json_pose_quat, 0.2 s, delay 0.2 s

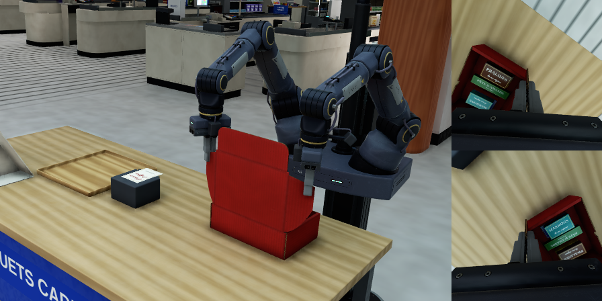R 578 -195 210, -1 0 -100, -83 56 1, 2. L 613 135 209, -1 0 -100, 93 37 -1, 2. Base. Camera 1715 578 702, -80 -50 -32, -55 84 5
{"right": {"position": [0.578, -0.195, 0.210], "rotation": [0.002, 0.470, -0.883, -0.003], "gripper": 0.002}, "left": {"position": [0.613, 0.135, 0.209], "rotation": [0.002, -0.560, -0.828, 0.004], "gripper": 0.002}, "base": [0.000, 0.000, 0.000]}

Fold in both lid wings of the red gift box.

{"right": {"position": [0.555, -0.165, 0.210], "rotation": [0.002, 0.135, -0.991, -0.003], "gripper": 0.000}, "left": {"position": [0.585, 0.110, 0.210], "rotation": [0.005, -0.241, -0.971, 0.001], "gripper": 0.000}, "base": [0.000, 0.000, -0.001]}
